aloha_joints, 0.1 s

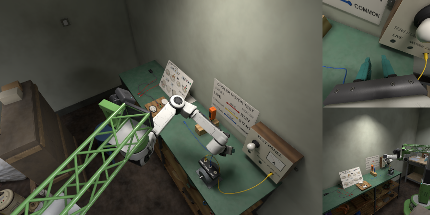R joints -5 90 112 104 -38 -62 58, 779 -354 177, 59 -32 -74, -8 -94 34, 32. Torso joints 523. Base. Camera 25 -433 1336, 54 44 -72, 54 -84 -10
[-0.095, 1.571, 1.955, 1.815, -0.672, -1.076, 1.015, 0.34, 0.523, 0.000, 0.000, 0.000]

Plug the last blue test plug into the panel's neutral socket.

[-0.173, 1.602, 1.979, 1.848, -0.729, -1.140, 1.005, 0.34, 0.523, 0.000, 0.000, 0.000]
